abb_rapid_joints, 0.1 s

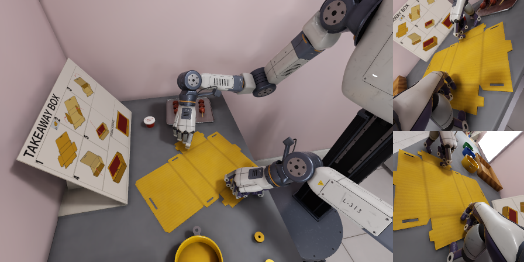R joints 7 28 14 93 60 -86 -63, 489 -360 3, 6 1 -100, 58 81 4, 34, tips 17 12 109, 16 79 109, 6 43 74, -10 41 66, -21 39 59. L joints 58 17 -95 101 26 -56 51, 447 -96 -1, 5 0 -100, -68 74 -3, 33, tips 14 -14 109, 16 -79 109, 6 -44 74, -10 -40 66, -21 -39 59. Torso joints 719. Base. Camera 742 92 593, -37 -59 -72, -85 52 1
T_ROB_R: MoveAbsJ [6.7,27.7,13.5,93.1,60.3,-85.6,-62.6], vmax, fine, tool0;
T_ROB_R: g_MoveTo 34.5;
T_ROB_R: Set_thumb [16.7,11.8,109.4];
T_ROB_R: Set_index [15.6,79.3,109.0];
T_ROB_R: Set_middle [6.0,43.4,74.4];
T_ROB_R: Set_ring [-9.6,40.6,66.3];
T_ROB_R: Set_little [-20.8,38.8,59.5];
T_ROB_L: MoveAbsJ [58.2,17.1,-95.3,101.2,26.2,-56.2,51.2], vmax, fine, tool0;
T_ROB_L: g_MoveTo 32.5;
T_ROB_L: Set_thumb [14.3,-13.9,108.7];
T_ROB_L: Set_index [15.8,-79.3,108.7];
T_ROB_L: Set_middle [6.0,-43.6,74.4];
T_ROB_L: Set_ring [-9.6,-40.2,66.1];
T_ROB_L: Set_little [-21.2,-39.3,59.4];
Set_torso [719.4];
Set_base [0.0,0.0,0.0];

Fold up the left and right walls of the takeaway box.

T_ROB_R: MoveAbsJ [4.4,25.5,12.3,98.1,58.6,-85.8,-59.3], vmax, fine, tool0;
T_ROB_R: g_MoveTo 19.3;
T_ROB_R: Set_thumb [26.7,18.8,105.4];
T_ROB_R: Set_index [15.1,79.4,109.0];
T_ROB_R: Set_middle [6.0,43.4,74.7];
T_ROB_R: Set_ring [-9.7,40.6,66.3];
T_ROB_R: Set_little [-21.3,39.3,58.8];
T_ROB_L: MoveAbsJ [62.0,20.1,-97.0,99.2,33.6,-47.6,42.7], vmax, fine, tool0;
T_ROB_L: g_MoveTo 17.8;
T_ROB_L: Set_thumb [21.3,-19.9,104.6];
T_ROB_L: Set_index [15.9,-78.9,109.0];
T_ROB_L: Set_middle [6.0,-43.5,74.7];
T_ROB_L: Set_ring [-9.6,-40.1,66.4];
T_ROB_L: Set_little [-21.4,-39.4,58.7];
Set_base [0.1,-0.1,0.0];
